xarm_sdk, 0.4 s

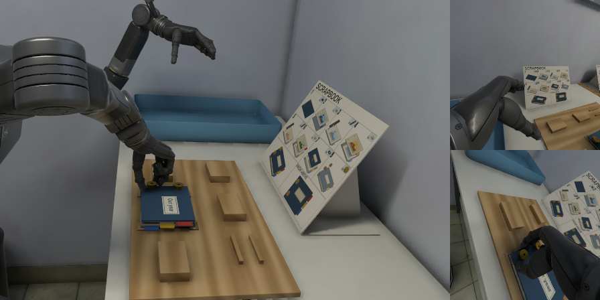R 429 -80 49, 1 -1 -100, 76 65 0, 32, tips 15 24 124, 23 70 125, 6 71 125, -10 39 65, -21 39 59. L 547 282 292, 21 -72 -65, -96 -3 -28, 96, tips 15 12 123, 21 -106 124, 4 -106 125, -13 -107 122, -28 -104 102. Base. Camera 405 -1064 521, 18 92 -36, 98 -16 10
right.set_servo_cartesian([428.8, -79.7, 48.7, 180.0, 0.5, 130.5])
right.set_gripper_position(280)
right.move_thumb(14.8, 23.7, 124.0)
right.move_index(23.4, 70.0, 125.4)
right.move_middle(6.5, 70.7, 124.8)
right.move_ring(-10.2, 39.5, 64.6)
right.move_little(-21.4, 38.5, 59.3)
left.set_servo_cartesian([547.3, 282.0, 292.2, -156.9, -44.6, -104.8])
left.set_gripper_position(850)
left.move_thumb(15.0, 12.0, 123.1)
left.move_index(21.1, -105.7, 124.2)
left.move_middle(4.0, -106.2, 125.3)
left.move_ring(-12.6, -106.9, 121.5)
left.move_little(-28.1, -104.4, 102.2)
base.move(0.0, 0.0, 0.0)

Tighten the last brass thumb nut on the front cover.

right.set_servo_cartesian([430.8, -80.3, 49.7, 179.8, 0.5, 156.9])
right.move_thumb(14.9, 23.5, 124.0)
right.move_index(23.4, 69.6, 125.5)
right.move_middle(6.5, 70.7, 124.7)
right.move_ring(-10.2, 40.4, 65.6)
right.move_little(-21.0, 38.6, 59.5)
left.set_servo_cartesian([547.6, 282.6, 291.8, -156.9, -44.6, -104.8])
base.move(0.1, 0.0, 0.0)
